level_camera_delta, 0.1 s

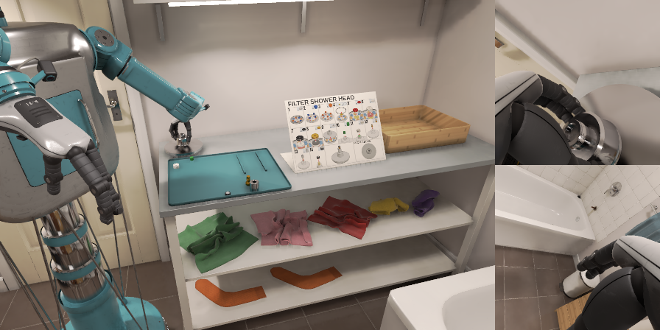R -229 236 363, 0 100 0, 88 0 -48, 96, tips 15 -12 123, 21 106 124, 4 106 125. L -324 601 1420, -1 100 1, 89 1 -46, 53, tips 15 -11 124, 24 -79 125, 6 -79 125. Base. Camera 1465, -1 47 88, 100 3 0

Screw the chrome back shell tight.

R500500500 L500501500500511499483t502469494i499512498m500513496 B500500500
